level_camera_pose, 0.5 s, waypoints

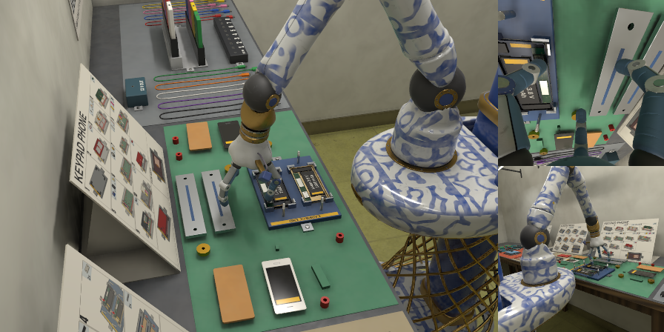R -19 725 845, -16 99 4, -97 -16 20, 100, tips 0 -58 147, 50 29 146, -50 29 146. Base. Camera 768, -1 62 79, 100 1 0
R495681461484599504403484520100t500500500i500500500m500500500 B500500500

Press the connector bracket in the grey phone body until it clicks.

R495686461484599504403483520100t500500499
